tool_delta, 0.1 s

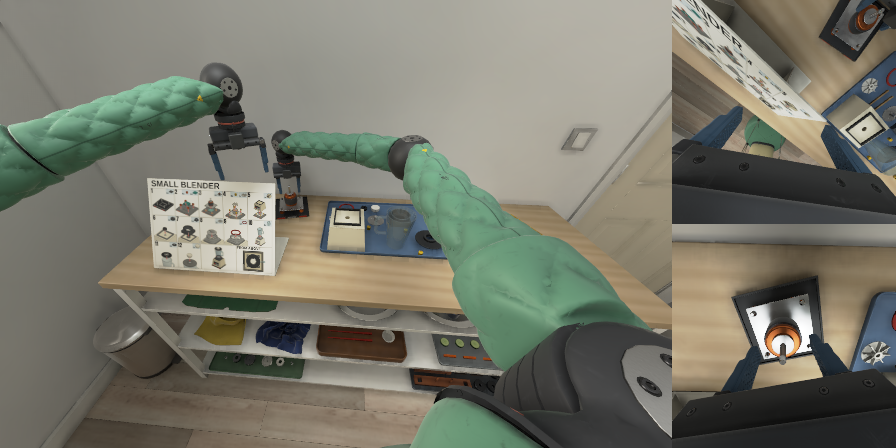R -201 493 870, 0 100 0, 99 0 17, 68. L -261 277 597, 0 100 0, 91 0 42, 110. Base. Camera 597, 0 62 79, 100 0 0

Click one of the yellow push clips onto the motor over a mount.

R496517439500501501462 L499500499 B500500500
